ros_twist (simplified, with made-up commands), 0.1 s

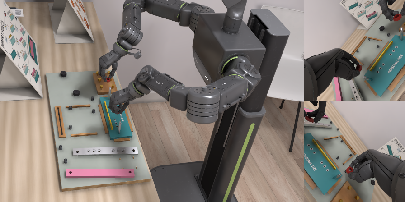R 476 -112 139, 1 0 -100, 97 26 0, 7, tips 11 26 104, 20 50 106, 5 41 103, -8 34 49, -18 33 44. L 473 92 138, 1 0 -100, -96 27 -1, 6, tips 11 -30 104, 21 -54 106, 5 -43 103, -8 -34 49, -18 -34 44. Base. Camera 827 1305 1208, -29 -73 -62, -96 26 14

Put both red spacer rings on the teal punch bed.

right_twist: {linear: {x: -0.007, y: 0.005, z: -0.047}, angular: {x: 0.00, y: 0.00, z: 0.00}}
right_gripper: {position: 0.000}
right_thumb: {thumb_x: 0.000, thumb_y: 0.000, thumb_z: 0.000}
right_index: {index_x: 0.000, index_y: 0.000, index_z: 0.000}
right_middle: {middle_x: 0.000, middle_y: 0.000, middle_z: 0.000}
right_ring: {ring_x: 0.000, ring_y: 0.000, ring_z: 0.000}
right_little: {little_x: 0.000, little_y: 0.000, little_z: 0.000}
left_twist: {linear: {x: 0.002, y: 0.009, z: -0.049}, angular: {x: 0.00, y: 0.00, z: 0.00}}
left_gripper: {position: 0.000}
left_thumb: {thumb_x: 0.000, thumb_y: 0.000, thumb_z: 0.000}
left_index: {index_x: 0.000, index_y: 0.000, index_z: 0.000}
left_middle: {middle_x: 0.000, middle_y: 0.000, middle_z: 0.000}
left_ring: {ring_x: 0.000, ring_y: 0.000, ring_z: 0.000}
left_little: {little_x: 0.000, little_y: 0.000, little_z: 0.000}
cmd_vel: {linear: {x: 0.000, y: 0.000}, angular: {z: 0.00}}
